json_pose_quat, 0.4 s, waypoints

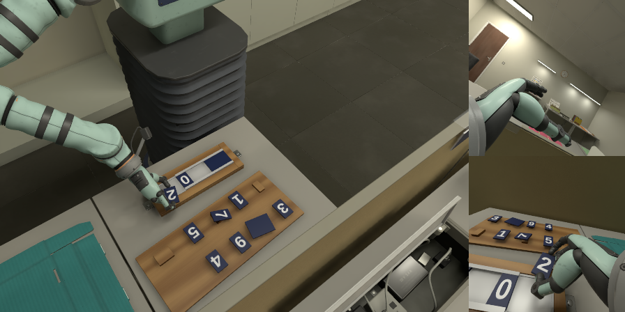R 375 -276 47, 16 54 -83, 96 -28 0, 27, tips 14 13 91, 13 67 91, 5 38 53. L 465 228 489, 44 -90 3, -85 -42 -30, 81, tips 13 10 103, 18 -89 104, 3 -89 105. Base. Camera 824 -426 798, -48 37 -80, 60 80 0
{"right": {"position": [0.375, -0.276, 0.047], "rotation": [0.176, -0.765, -0.573, -0.237], "gripper": 0.027, "thumb": [0.014, 0.013, 0.091], "index": [0.013, 0.067, 0.091], "middle": [0.005, 0.038, 0.053]}, "left": {"position": [0.465, 0.228, 0.489], "rotation": [0.283, 0.527, -0.456, 0.659], "gripper": 0.081, "thumb": [0.013, 0.010, 0.103], "index": [0.018, -0.089, 0.104], "middle": [0.003, -0.089, 0.105]}, "base": [0.000, 0.000, 0.000]}

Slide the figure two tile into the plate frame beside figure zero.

{"right": {"position": [0.346, -0.261, 0.039], "rotation": [0.203, -0.690, -0.661, -0.214], "gripper": 0.012, "thumb": [0.014, 0.018, 0.090], "index": [0.014, 0.061, 0.090]}, "left": {"position": [0.464, 0.228, 0.489]}}
